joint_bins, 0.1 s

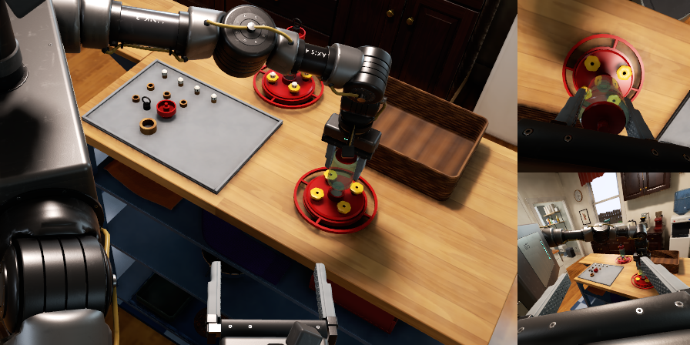R joints -18 56 62 142 -49 47 -85, 299 -305 1377, 30 95 -7, 95 -30 -1, 110. L joints 83 -9 -118 21 -73 22 167, 664 117 1007, 0 0 -100, -67 74 0, 56. Torso joints 911. Camera 117 -651 1985, 28 61 -74, 94 -33 7

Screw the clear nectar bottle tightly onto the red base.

128 128 128 128 128 128 128 255 128 128 129 129 128 127 128 108 128
